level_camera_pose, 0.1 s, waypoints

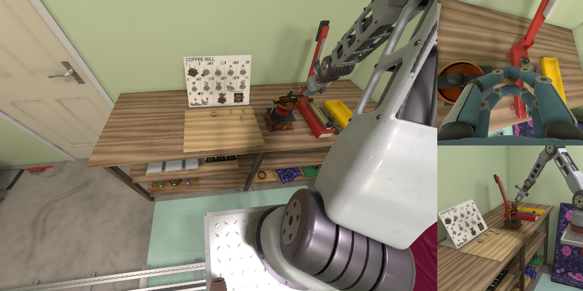R 467 439 666, 24 77 60, 94 -33 4, 0, tips 19 -4 145, 18 4 144, -18 5 145, -18 -4 145. Base. Head -6 54. Camera 672, 0 81 58, 100 0 0
R617610416524577560594467504000t500500500i500500500m500500500r500500500 B500500500 E500500

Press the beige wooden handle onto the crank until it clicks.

R617614416524577559594467504000t499536470i500453455m500453453r500547453
